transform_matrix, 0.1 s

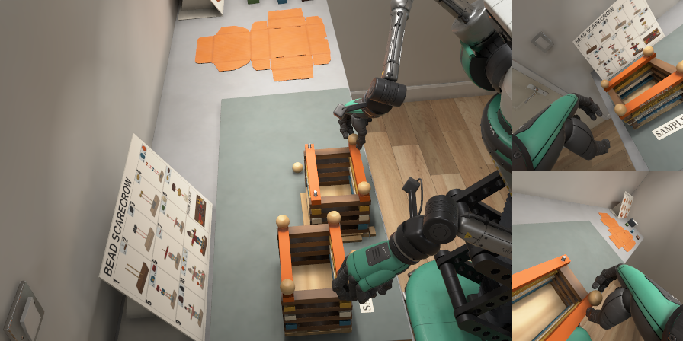R 434 -75 1011, 0 0 -100, 35 -94 0, 36, tips 15 21 124, 24 71 125, 7 72 126, -10 41 58, -22 40 53. L 491 398 1050, 0 -1 -100, -100 1 0, 44, tips 15 -17 125, 24 -76 125, 6 -77 125, -10 -40 66, -22 -39 59. Base. Camera 624 978 1886, 4 -74 -67, -100 3 -10
right matrix: 0.938 0.346 0.002 0.434 0.346 -0.938 0.003 -0.075 0.003 -0.002 -1.000 1.011; gripper: 0.036; thumb: 0.015 0.021 0.124; index: 0.024 0.071 0.125; middle: 0.007 0.072 0.126; ring: -0.010 0.041 0.058; little: -0.022 0.040 0.053
left matrix: -0.005 -1.000 -0.001 0.491 -1.000 0.005 -0.014 0.398 0.014 0.001 -1.000 1.050; gripper: 0.044; thumb: 0.015 -0.017 0.125; index: 0.024 -0.076 0.125; middle: 0.006 -0.077 0.125; ring: -0.010 -0.040 0.066; little: -0.022 -0.039 0.059
base: 0.000 0.000 0.000

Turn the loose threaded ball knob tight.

right matrix: 0.646 0.763 0.009 0.435 0.763 -0.647 0.005 -0.075 0.010 0.003 -1.000 1.012; gripper: 0.037; thumb: 0.015 0.020 0.124; index: 0.024 0.072 0.125; middle: 0.007 0.073 0.126; ring: -0.010 0.041 0.064; little: -0.021 0.039 0.058
left matrix: -0.005 -1.000 -0.001 0.491 -1.000 0.005 -0.013 0.397 0.013 0.001 -1.000 1.050; thumb: 0.015 -0.016 0.124; ring: -0.010 -0.040 0.065; little: -0.021 -0.039 0.059
